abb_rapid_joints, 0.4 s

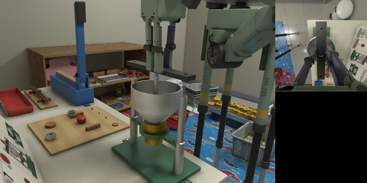R joints -59 118 76 83 62 106 -117, 723 99 1064, -1 0 -100, 100 -7 -1, 27. Torso joints 602. Camera 1096 428 1158, -64 -70 -31, -74 67 1
MoveAbsJ [-59.1,118.4,76.2,83.2,62.1,105.7,-117.1], vmax, fine, tool0;
g_MoveTo 27.4;
Set_torso [601.7];

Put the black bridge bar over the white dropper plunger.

MoveAbsJ [-59.6,117.6,76.7,84.6,62.5,104.6,-117.5], vmax, fine, tool0;
g_MoveTo 13.9;
